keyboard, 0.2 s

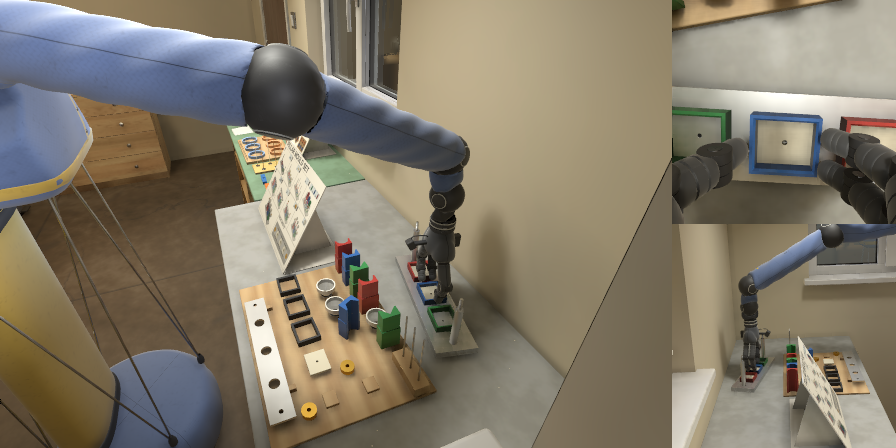R 228 671 730, -1 100 -1, -12 0 99, 62, tips 0 -43 177, 15 42 178, -15 42 178. Base. Camera 1471, -2 54 84, 100 4 0

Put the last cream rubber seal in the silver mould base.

> a1 r3 s1
